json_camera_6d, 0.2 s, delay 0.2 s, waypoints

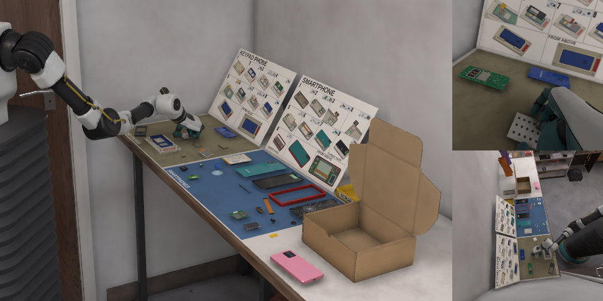R -148 -53 2640, -18 69 70, 92 -14 38, 28, tips 16 17 107, 16 77 108, 6 44 74, -10 40 66, -21 39 59. Base. Camera 956, 1 -93 -38
{"arm": {"position": [-0.148, -0.053, 2.640], "rotation": [-0.360, -0.710, 0.606, 0.915, -0.142, 0.377], "gripper": 0.028, "thumb": [0.016, 0.017, 0.107], "index": [0.016, 0.077, 0.108], "middle": [0.006, 0.044, 0.074], "ring": [-0.010, 0.040, 0.066], "little": [-0.021, 0.039, 0.059]}, "base": [0.000, 0.000, 0.000]}

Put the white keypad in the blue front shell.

{"arm": {"position": [-0.148, -0.052, 2.640], "rotation": [-0.359, -0.710, 0.606, 0.915, -0.142, 0.377], "gripper": 0.021, "thumb": [0.016, 0.022, 0.107], "index": [0.017, 0.070, 0.107], "middle": [0.006, 0.044, 0.073], "ring": [-0.010, 0.040, 0.065], "little": [-0.022, 0.039, 0.059]}, "base": [0.000, 0.000, -0.001]}
